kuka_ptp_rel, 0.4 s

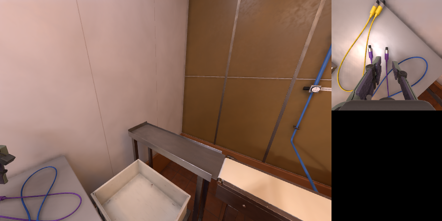R joints -64 105 82 51 -88 -101 -57, 755 435 961, 6 16 -98, 94 -34 0, 29. Torso joints 582. Base. Head -22 19. Camera 242 -35 1354, 87 -36 -33, -38 -92 0

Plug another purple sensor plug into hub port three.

PTP_REL {A1 0.82, A2 -0.18, A3 -0.26, A4 -2.74, A5 -0.26, A6 -0.24, A7 2.22}
